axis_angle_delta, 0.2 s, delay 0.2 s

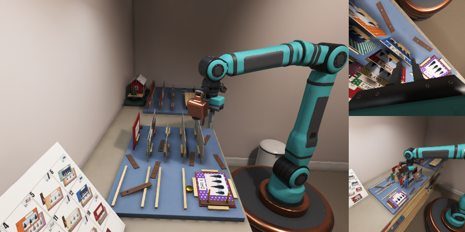R 179 -525 169, 0 0 -100, 64 77 0, 24. Base. Camera 969 -741 532, -92 10 -38, 9 99 5

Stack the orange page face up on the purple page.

position: -10.9 0.4 0.0; rotation: 0.00 0.01 1.00 20.1; gripper: 2.4
base: 0.0 0.0 0.0
